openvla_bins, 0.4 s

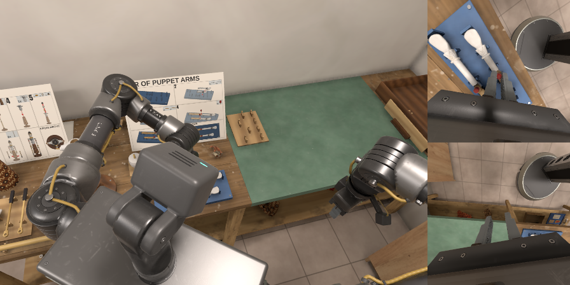R 345 187 802, -5 60 80, -84 41 -36, 28. L -80 187 1089, 7 65 75, -51 67 -53, 11. Base. Camera 1047, 5 -60 -80

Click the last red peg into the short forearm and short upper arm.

128 128 128 128 128 128 64 125 128 128 128 128 128 0 128 128 128
